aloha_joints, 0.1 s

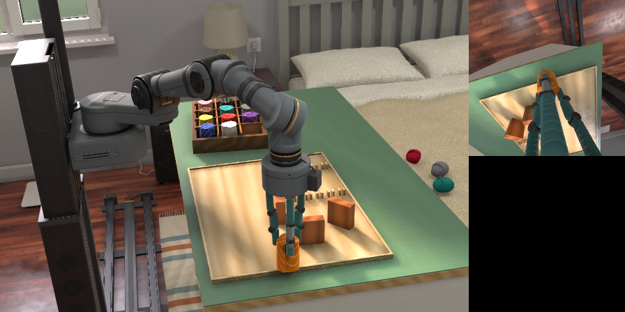R joints 28 34 62 42 -26 91 -25, 432 -521 104, 1 1 -100, -90 -43 -1, 39. Torso joints 799. Base. Camera 158 -1614 861, 14 89 -44, 98 -18 -5
[0.494, 0.599, 1.075, 0.742, -0.459, 1.584, -0.435, 0.31, 0.799, 0.000, 0.000, 0.000]

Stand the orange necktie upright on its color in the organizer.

[0.316, 0.771, 0.943, 0.919, -0.441, 1.533, -0.410, 0.31, 0.799, 0.000, 0.000, 0.000]
